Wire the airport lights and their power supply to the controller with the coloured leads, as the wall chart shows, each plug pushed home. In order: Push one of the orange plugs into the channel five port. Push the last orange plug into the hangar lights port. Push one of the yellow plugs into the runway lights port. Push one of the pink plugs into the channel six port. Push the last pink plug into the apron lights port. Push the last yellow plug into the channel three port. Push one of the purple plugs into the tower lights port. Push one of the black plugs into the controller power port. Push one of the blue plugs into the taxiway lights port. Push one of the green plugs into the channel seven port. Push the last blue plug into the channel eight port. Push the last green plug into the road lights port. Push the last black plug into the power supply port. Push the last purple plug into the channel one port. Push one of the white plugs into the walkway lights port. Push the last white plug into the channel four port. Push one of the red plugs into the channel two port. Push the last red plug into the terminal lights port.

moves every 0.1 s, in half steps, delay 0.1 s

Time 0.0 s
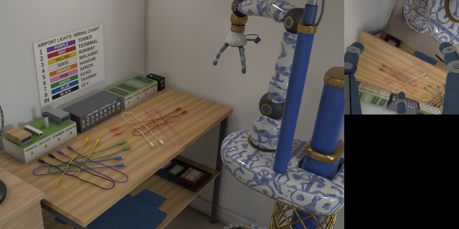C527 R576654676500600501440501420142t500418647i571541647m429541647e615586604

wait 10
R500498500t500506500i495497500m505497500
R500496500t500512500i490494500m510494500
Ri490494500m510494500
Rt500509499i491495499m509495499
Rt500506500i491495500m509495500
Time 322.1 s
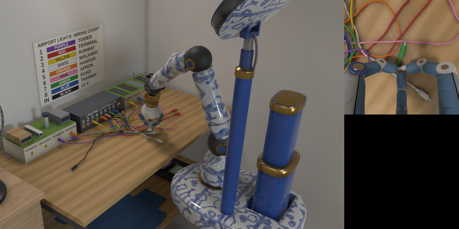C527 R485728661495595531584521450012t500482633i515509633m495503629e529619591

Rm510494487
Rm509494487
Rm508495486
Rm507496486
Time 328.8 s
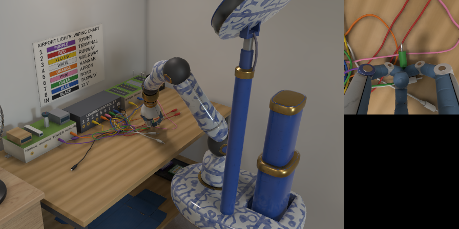C527 R486730669501595531578518440009t500496631i510509631m517490595e510628584

R538484567503486494500
R535488570501490496500
R531494572503494497500
R528498574
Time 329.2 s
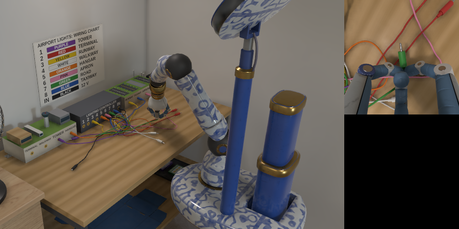C527 R494727683502595531584516448009t500496631i510509631m517490595e512628593

R525500575503500500500
R524500573504500501500e502514555
R524500567e507512551
R522498560e504514545
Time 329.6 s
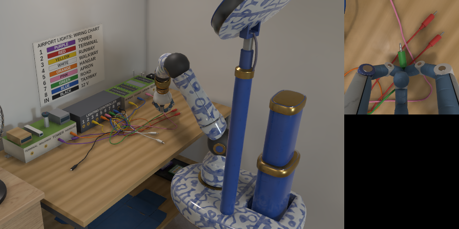C527 R499727698502594533584516448009t500496631i510509631m517490595e510631604

R518498551503500500500e501514537
R515498542
R509500525
R503500508
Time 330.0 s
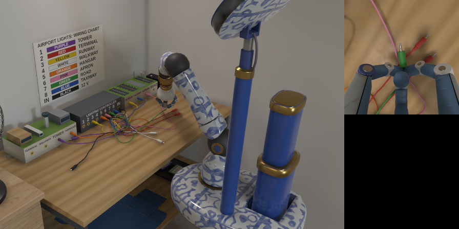C527 R503727708502594534584517449009t500496631i510509631m517490595e511634613

hold
hold
B500499500
B500493500
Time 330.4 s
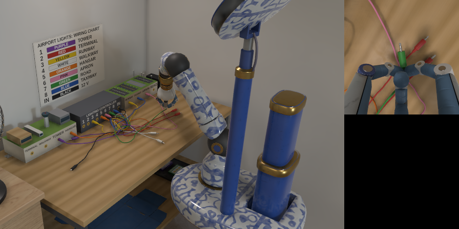C527 R503727709502594534584517449009t500496631i510509631m517490595e511635614

B500481500
B499468500
B499458500
B499452500
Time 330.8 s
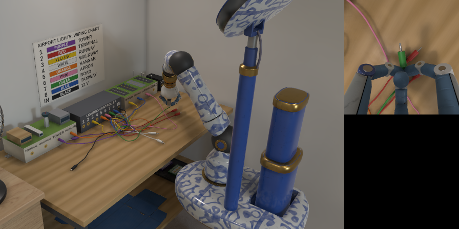C527 R509727716502594534584517449009t500496631i510509631m517490595e515635619

B499450500
B499452499
B500458499
B500468500
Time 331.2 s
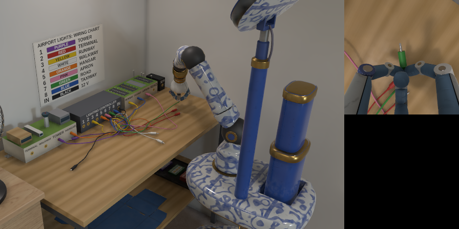C527 R521727733502594534584517449009t500496631i510509631m517490595e527635636

B500481500
hold
hold
hold
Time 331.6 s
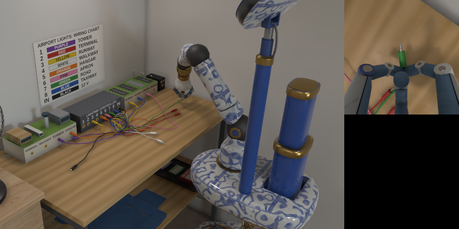C527 R524727738502594534584517449009t500496631i510509631m517490595e532635643

hold
hold
hold
R497500517503494500500
R494498535503486500500
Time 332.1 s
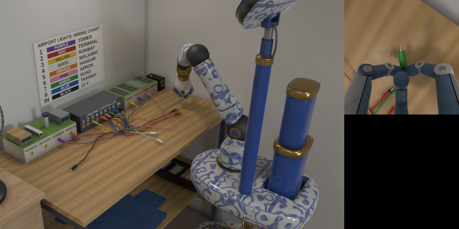C527 R524727738502594534584517449009t500496631i510509631m517490595e532635643

R487498554506474500500
R480498564509464503500
R465498569513448504500
R452498565517434505500
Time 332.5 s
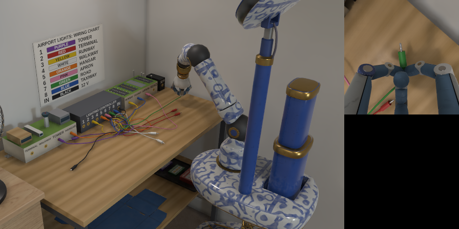C527 R521727748496593537591518464009t500496631i510509631m517490595e534637650

R439502549517426508500
R434504534513424510500
R435510521507432507500
R441518512501444504500
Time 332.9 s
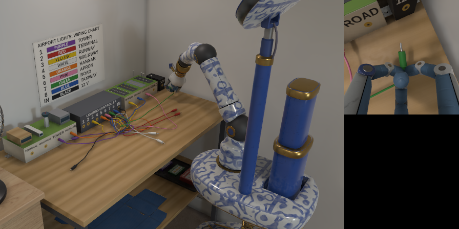C527 R509728759474589538596523513009t500496631i510509631m517490595e542640662

R449524504497458500500
R463522501497470497500
R479512499499484499500
hold
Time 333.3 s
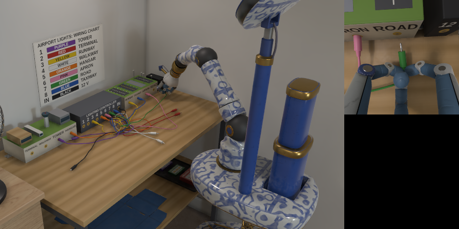C527 R499732760464589527588522543009t500496631i510509631m517490595e544647670

hold
hold
hold
R496500504496498496500
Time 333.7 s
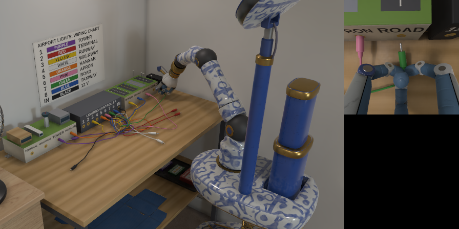C527 R498732760463589526587523545009t500496631i510509631m517490595e544648671

R490500507493498490500
R489502509491500486500
R490502507493500487500
R492502506
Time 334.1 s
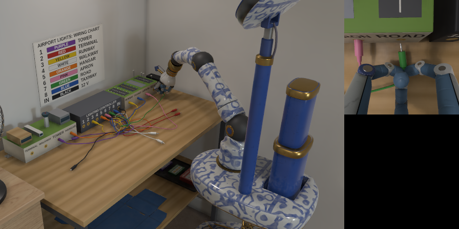C527 R496733761469593522588519544009t500496631i510509631m517490595e541652673

R492500506500500500500
R493496502504498507500
R493494499509494514500
R491492497513492518500t500503498
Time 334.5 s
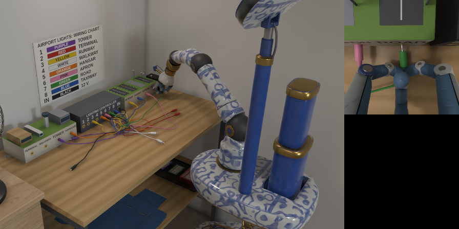C527 R495733762468592522587519545009t500496631i510509631m517490595e540655674

R493492499513492518500
R494496500i498495498
R496498501503498506500i499495498
hold
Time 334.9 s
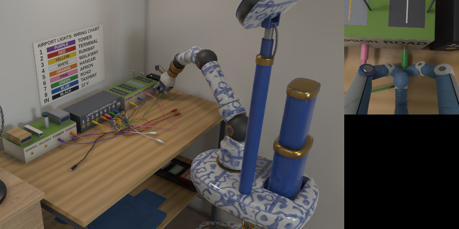C527 R494731762458587526583524550009t500496630i510510631m517490595e544650673

R497498500t500502499
hold
hold
hold
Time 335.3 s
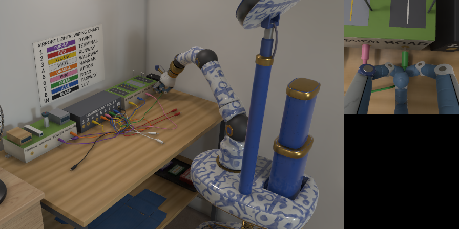C527 R493731762457586527583525551009t500497630i510510631m517490595e545649672

R496500501500498500500
R494500503500488500500
R492500506500480500500
R490502507500478500500
R489500506500480500500
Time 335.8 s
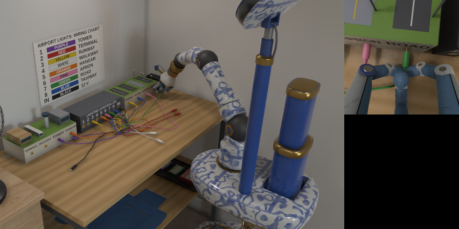C527 R493731762456587523578525558010t500496631i509511631m517490595e545651674

R486500506
R485500507
R485502507
R485502507
